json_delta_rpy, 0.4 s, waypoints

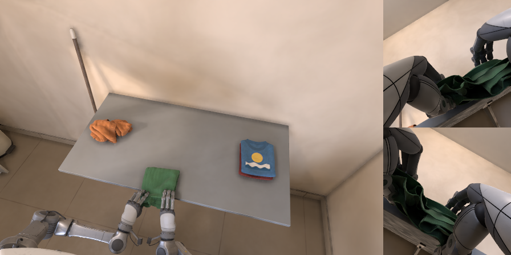R 494 -94 6, 96 16 -22, 21 4 98, 75, tips 11 5 134, 25 97 135, 6 95 135, -11 96 131. L 484 14 9, 94 -18 -28, -28 6 -96, 4, tips 17 -40 134, 26 -60 137, 4 -60 137, -11 -52 131. Base. Camera 97 -283 1104, 61 12 -79, 21 -98 1

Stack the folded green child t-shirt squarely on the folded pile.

{"right": {"position": {"x": -4.6, "y": 0.4, "z": 4.0}, "rotation": {"roll": -0.1, "pitch": 0.6, "yaw": 0.0}, "grip": 0.59, "thumb": {"thumb_x": 1.4, "thumb_y": 7.2, "thumb_z": 0.0}, "index": {"index_x": -0.1, "index_y": -7.8, "index_z": 0.0}, "middle": {"middle_x": 0.0, "middle_y": -7.8, "middle_z": 0.0}, "ring": {"ring_x": 0.0, "ring_y": -8.0, "ring_z": 0.0}}, "left": {"position": {"x": 0.8, "y": 0.4, "z": -1.9}, "rotation": {"roll": 0.1, "pitch": 0.3, "yaw": 0.1}, "grip": 0.00, "thumb": {"thumb_x": 5.0, "thumb_y": -36.9, "thumb_z": -18.2}, "index": {"index_x": -5.5, "index_y": 27.1, "index_z": -12.2}, "middle": {"middle_x": 1.1, "middle_y": 14.0, "middle_z": -7.3}, "ring": {"ring_x": 0.0, "ring_y": 0.5, "ring_z": -0.2}}, "base": {"forward": -0.1, "left": 0.0, "turn_left": 0.0}}
